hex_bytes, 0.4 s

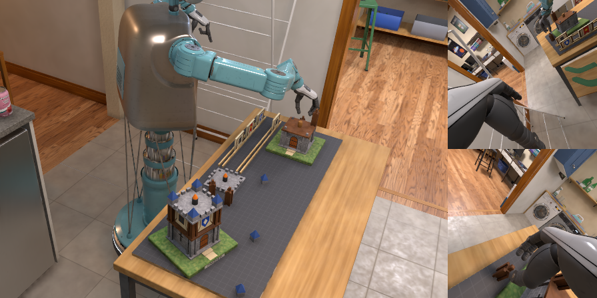R 419 949 1679, 1 100 0, 100 -1 -6, 31, tips 15 24 124, 24 70 126, 7 70 125. L -53 825 2112, 0 100 0, -100 0 7, 64, tips 15 8 124, 15 -100 126, 6 -43 74. Base. Camera 1059, 4 57 82, 100 -7 0

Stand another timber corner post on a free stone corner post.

8048088F882680B81BAAC800800800800800800800800800800800800800800800550800800800800800800800800800800800800
